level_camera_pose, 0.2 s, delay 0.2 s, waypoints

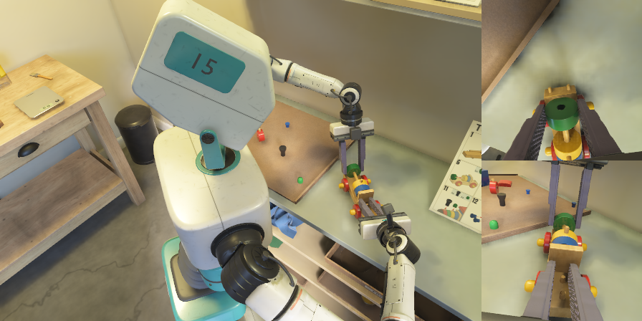R 284 932 700, -7 42 90, 100 0 7, 20. L 271 922 841, 4 94 -34, 99 0 12, 46. Base. Camera 987, -8 70 71, 99 12 0
R571733425493542590600500507020 L568731460504594466599500512046 B500500500

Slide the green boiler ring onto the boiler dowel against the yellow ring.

R571733425494543590600500506020 L568731459504594466599500512036
